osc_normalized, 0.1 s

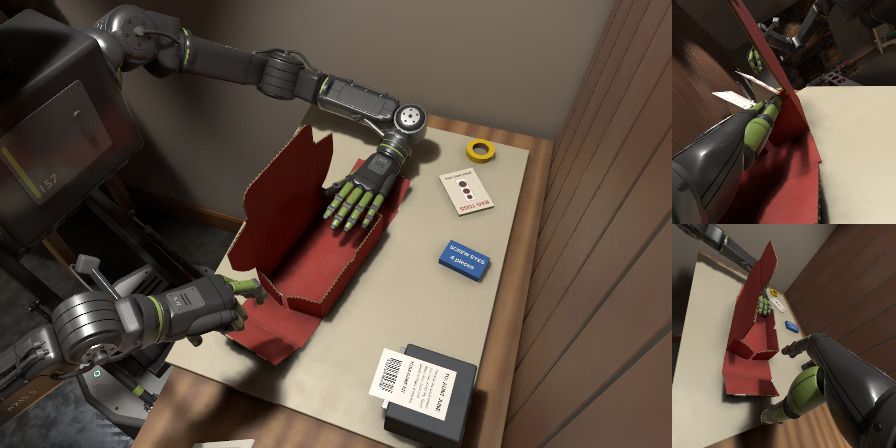R 458 -59 165, 8 19 -98, 37 90 21, 91, tips 15 -5 125, 23 98 127, 7 102 125, -10 40 66, -21 39 60. L 445 291 4, -11 -55 -83, -8 83 -55, 27, tips 54 -106 72, 27 -144 97, 4 -153 102, -18 -144 97, -41 -122 83. Base. Camera 809 -256 895, -34 47 -81, 84 54 -3

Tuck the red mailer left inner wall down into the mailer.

[0.010, -0.015, -0.018, 0.037, -0.019, -0.036, -0.51, 0.000, 0.011, -0.003, 0.000, 0.000, 0.000, 0.000, -0.022, 0.000, 0.000, 0.000, 0.000, 0.000, 0.000, 0.000, -0.001, -0.001, -0.003, 0.000, 0.000, 0.000, 0.38, 0.000, 0.000, 0.000, 0.000, 0.000, 0.000, 0.000, 0.000, 0.000, 0.000, 0.000, 0.000, 0.000, 0.000, 0.000, 0.000, 0.000, 0.000]
